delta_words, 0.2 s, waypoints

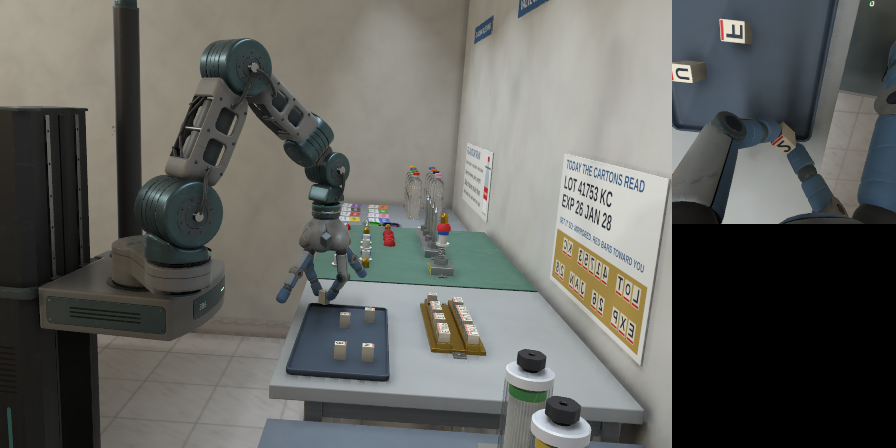R -7 390 1242, 2 100 2, -73 0 69, 17, tips 0 -18 158, 120 0 142, 0 18 158, -122 0 140. Base. Camera 437, 1 19 98, 100 -5 0

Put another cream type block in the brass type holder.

R right 4 up 26 away 1 cw 2 close 15t500502499i498500501m500497499r504500503 B500500500
